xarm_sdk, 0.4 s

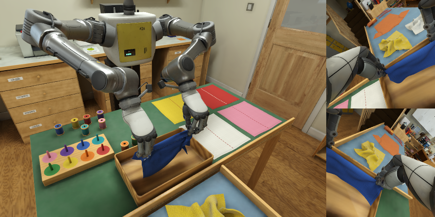R 777 -294 918, 0 0 -100, 100 -1 0, 0, tips 18 44 134, 26 54 136, 4 53 135, -11 51 131. L 778 -106 920, 0 0 -100, -100 1 0, 0, tips 17 -44 135, 26 -55 136, 6 -53 136, -11 -52 131. Base. Camera 1156 -494 1360, -69 47 -55, 55 84 4
right.set_servo_cartesian([776.6, -293.8, 918.1, -180.0, 0.2, 89.4])
right.set_gripper_position(0)
right.move_thumb(17.5, 44.5, 134.4)
right.move_index(26.3, 53.9, 135.7)
right.move_middle(3.8, 53.3, 134.6)
right.move_ring(-11.2, 50.7, 131.4)
left.set_servo_cartesian([777.7, -105.6, 920.2, -179.8, 0.1, -90.6])
left.set_gripper_position(0)
left.move_thumb(17.4, -44.2, 134.8)
left.move_index(26.4, -54.9, 136.0)
left.move_middle(6.1, -53.1, 136.3)
left.move_ring(-11.2, -51.6, 131.4)
base.move(0.0, 0.0, 0.0)

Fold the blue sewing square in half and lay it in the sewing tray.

right.set_servo_cartesian([776.9, -294.8, 919.3, -180.0, 0.3, 89.4])
right.move_thumb(23.1, 85.1, 111.2)
right.move_index(18.1, 28.3, 122.1)
right.move_middle(5.1, 42.6, 128.3)
right.move_ring(-11.2, 51.9, 131.5)
left.set_servo_cartesian([777.7, -106.6, 920.5, -179.7, 0.1, -90.6])
left.move_thumb(23.5, -86.9, 110.2)
left.move_index(18.2, -29.6, 122.8)
left.move_middle(5.2, -38.5, 128.1)
base.move(0.1, 0.1, 0.0)
